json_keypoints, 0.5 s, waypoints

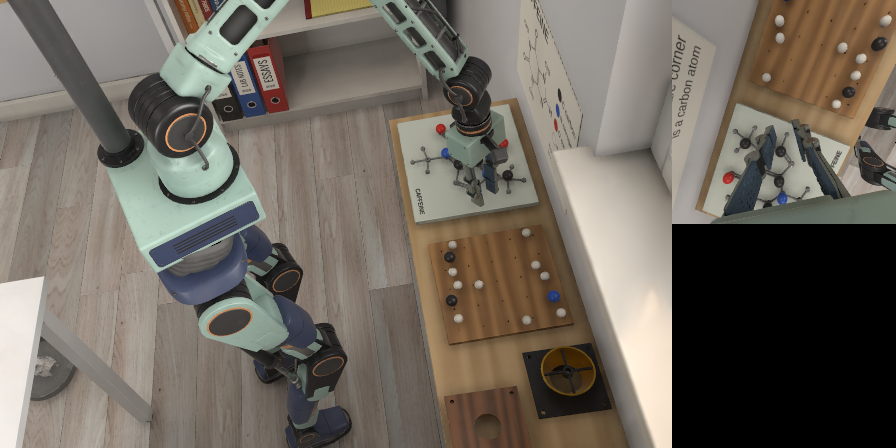R 512 -177 82, 5 -12 -99, -97 -25 -2, 30. Base. Camera 30 -906 1260, 13 57 -81, 88 -44 -16
{"arm": {"points": [506.4, -162.9, 201.1, 536.7, -170.5, 82.5, 488.0, -183.1, 81.5]}, "base": [0.0, 0.0, 0.000]}

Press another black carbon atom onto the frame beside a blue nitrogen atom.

{"arm": {"points": [394.9, -235.9, 188.2, 420.2, -238.9, 68.3, 370.2, -233.3, 68.1]}, "base": [-0.1, -0.1, 0.000]}
